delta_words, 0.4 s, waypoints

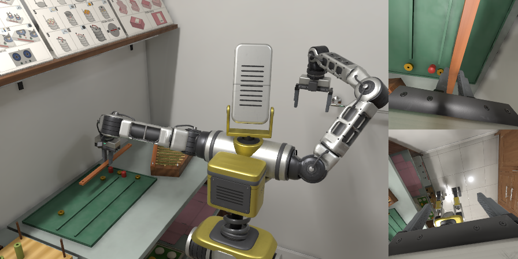R 462 526 1340, 0 100 0, 90 0 -44, 110. L -420 853 1491, -11 99 4, -92 -12 38, 21. Base. Camera 960, 0 42 91, 100 1 0

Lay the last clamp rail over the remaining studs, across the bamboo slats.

R right 0 L right 135 down 1 away 72 ccw 2 tipright 1 close 21 B500500500
